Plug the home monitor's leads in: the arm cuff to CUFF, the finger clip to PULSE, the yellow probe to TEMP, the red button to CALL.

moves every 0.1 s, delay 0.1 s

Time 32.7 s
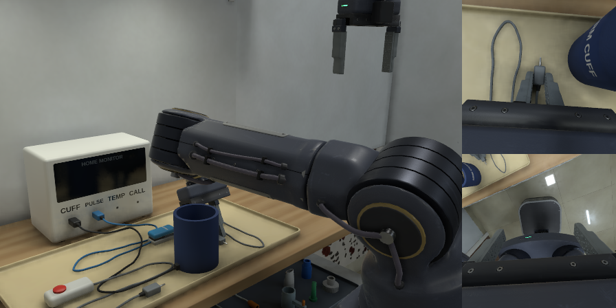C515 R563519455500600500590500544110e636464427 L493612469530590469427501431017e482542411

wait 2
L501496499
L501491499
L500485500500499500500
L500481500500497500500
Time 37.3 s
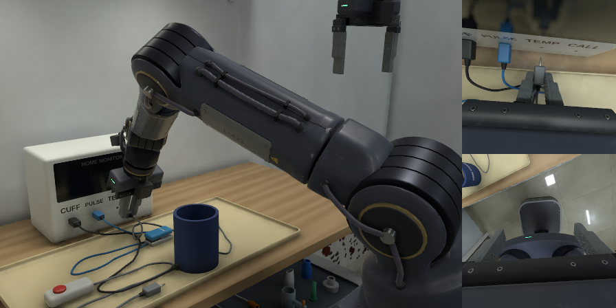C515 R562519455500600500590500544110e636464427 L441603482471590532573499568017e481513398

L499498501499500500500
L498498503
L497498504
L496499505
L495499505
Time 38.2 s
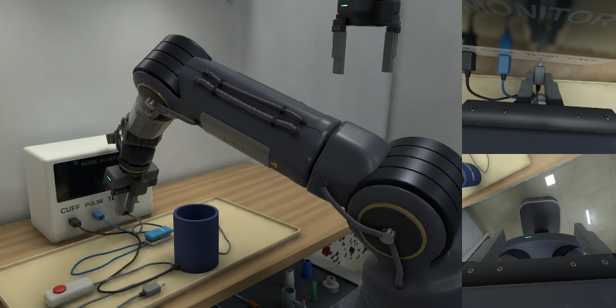C515 R563519455500600500590500544110e636464427 L437603485471591531573500568017e481517400

hold
hold
hold
L498499503501499501500
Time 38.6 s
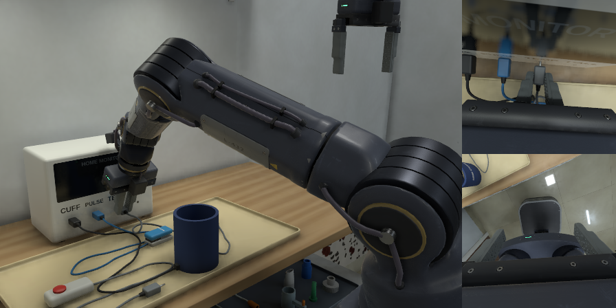C515 R562519455500600500590500544110e636464427 L437603486471591531573500568017e481517401

L496499505
L494499507501500501500
L493500507
L494500507
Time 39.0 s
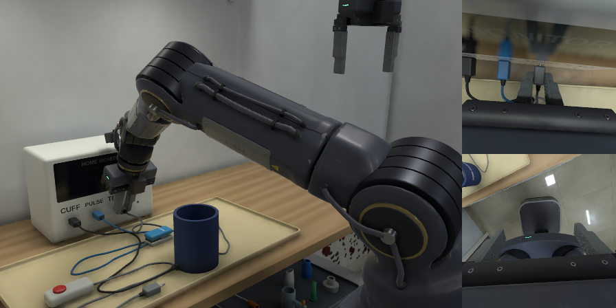C515 R563519454500600500590500544110e636464427 L436603487471591531573500569017e481519402

hold
hold
L499499501501500501500
L501499499
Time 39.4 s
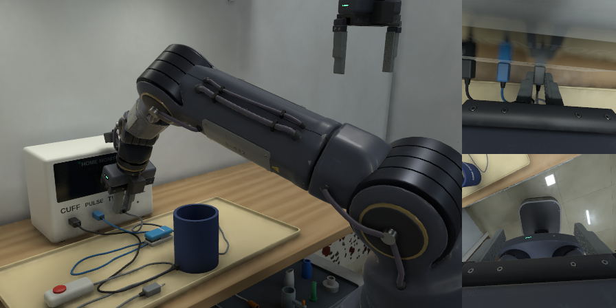C515 R563519454500600500590500544110e636464427 L436603487471591531573500568017e481520403

L502499498500500500500
hold
hold
hold
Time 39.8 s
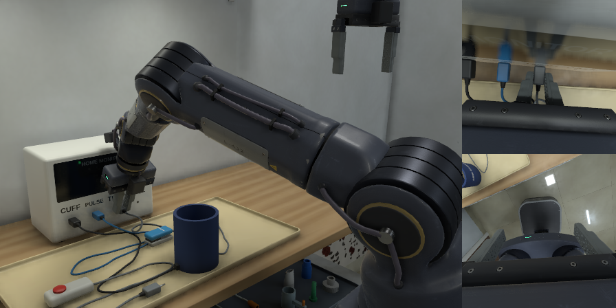C515 R562519455500600500590500544110e636464427 L436603487471590531573500568017e481519402

hold
L501499499500500500514
L501499500
hold
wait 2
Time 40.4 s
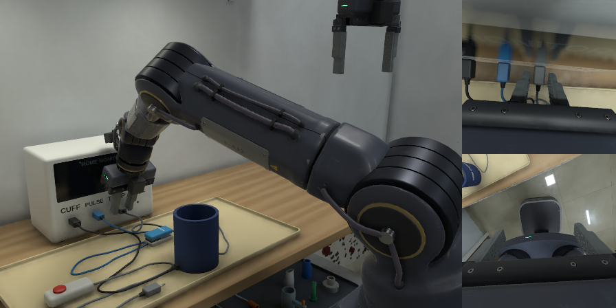C515 R562519455500600500590500544110e636464427 L436603487471590531573500568031e481519402

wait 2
L501495498
L502490497
L504483496
L506478494500501500500
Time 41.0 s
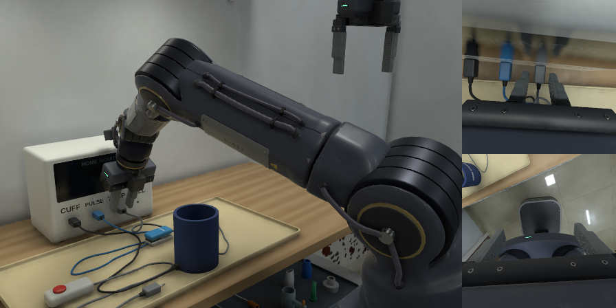C515 R562519455500600500590500544110e636464427 L436600486471590531573500569031e481518401

L509476488500505500500
L511480481500510500500
L513487472500517500500
L516494464500524500500e486489454
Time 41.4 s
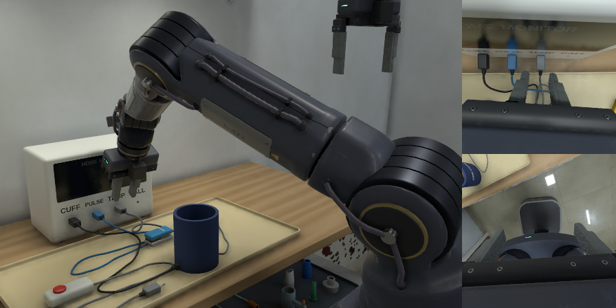C515 R563519455500600500590500544110e636464427 L440592480474590534580500560031e481509395

L518499457500530500500
L519502454501533500500
L520503453501534500500
L520504452500534499500
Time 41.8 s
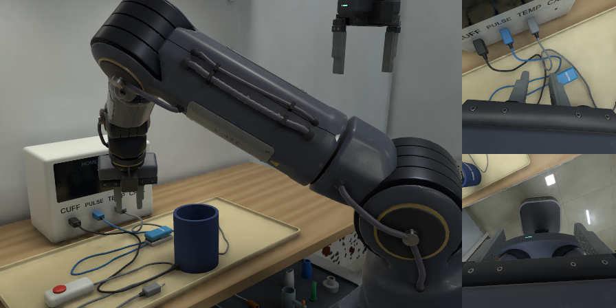C515 R562519454500600500590500544110e636464427 L448592460493590543599501515031e475506367

L521504451500534499500
L520503451500534500500e494516453
L520503450500535500500
L520504451500534499500
